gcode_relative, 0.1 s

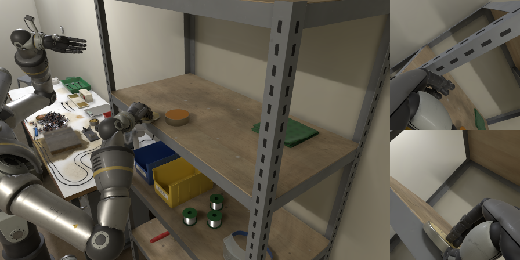R 502 -142 1382, 62 38 -69, 58 37 72, 7, tips 13 27 103, 16 46 105, 3 48 105, -11 45 103, -24 42 92. L 392 159 1611, 29 -95 8, -92 -26 29, 81, tips 13 10 103, 18 -89 104, 3 -89 105, -11 -90 102, -24 -88 86. Camera 83 -1015 1848, 52 70 -48, 80 -60 0

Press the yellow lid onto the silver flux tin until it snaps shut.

T1 G91 G1 X0.0 Y0.0 Z0.0 A0.0 B0.0 C0.0 S0.0
